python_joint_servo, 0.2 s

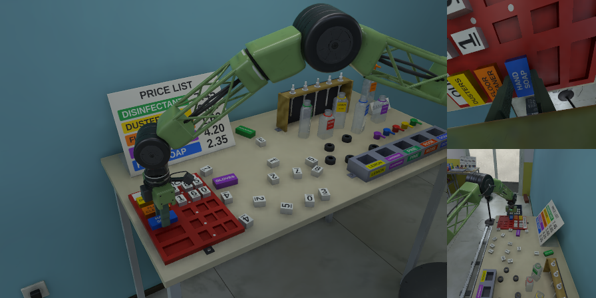R joints -14 64 63 0 53 -23, 1065 247 838, 0 0 -100, -60 80 0, 33. Torso joints 675. Base. Camera 787 985 1540, 12 -84 -52, -99 -13 -2
arm.servo_j([-0.240, 1.111, 1.105, 0.005, 0.924, -0.408])
arm.gripper.move(0.033)
torso.move(0.675)
base.move(0.000, 0.000, 0.000)

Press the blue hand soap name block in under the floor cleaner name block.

arm.servo_j([-0.240, 1.110, 1.104, 0.005, 0.927, -0.408])
arm.gripper.move(0.043)
torso.move(0.676)
